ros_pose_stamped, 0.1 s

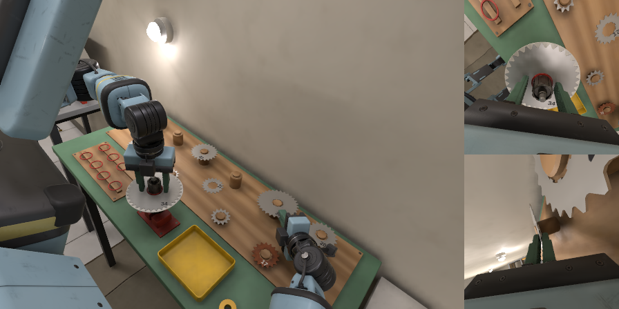R 628 -271 60, 60 72 -34, -22 -26 -94, 6. L 389 -2 130, -1 -1 -100, 70 -71 0, 52. Base. Camera 139 -455 652, 61 49 -62, 69 -72 10
right_pose: {position: {x: 0.6281, y: -0.2714, z: 0.0600}, orientation: {x: -0.771, y: 0.277, z: -0.194, w: 0.539}}
right_gripper: {position: 0.0056}
left_pose: {position: {x: 0.3895, y: -0.0017, z: 0.1300}, orientation: {x: 0.925, y: 0.380, z: -0.005, w: 0.003}}
left_gripper: {position: 0.0518}
base: {forward: 0.0000, left: 0.0000, turn_left: 0.000}

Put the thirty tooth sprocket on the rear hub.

right_pose: {position: {x: 0.6282, y: -0.2713, z: 0.0544}, orientation: {x: -0.779, y: 0.280, z: -0.188, w: 0.528}}
right_gripper: {position: 0.0000}
left_pose: {position: {x: 0.3901, y: -0.0020, z: 0.1301}, orientation: {x: 0.925, y: 0.380, z: -0.005, w: 0.002}}
